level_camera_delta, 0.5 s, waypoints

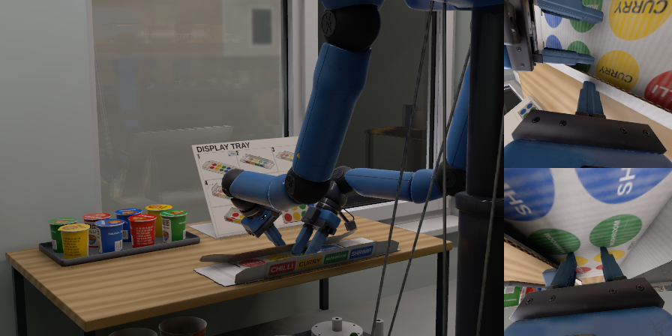R 128 516 1847, -51 80 -32, 54 0 -84, 45. L 66 504 1898, 50 80 33, -69 60 -41, 0. Base. Camera 1357, 0 16 99, 100 2 0

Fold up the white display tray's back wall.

R501512498500500499501 L480470520498501500500 B500500500
